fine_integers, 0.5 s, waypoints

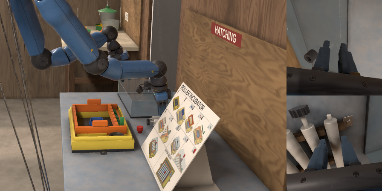R 650 -70 46, 22 12 -97, 26 95 17, 31. L 565 150 164, 37 -5 -93, -81 47 -35, 22. Base. Camera -321 -1832 710, 43 86 -28, 90 -43 5
65004,-6957,4599,4129,29060,2181,3062,56504,15016,16429,-14393,24218,-3386,2156,0,0,0

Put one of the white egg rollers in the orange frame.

65445,-6746,3128,4099,29150,2207,1562,56480,15042,16431,-14381,24208,-3354,2156,-36,-53,-1
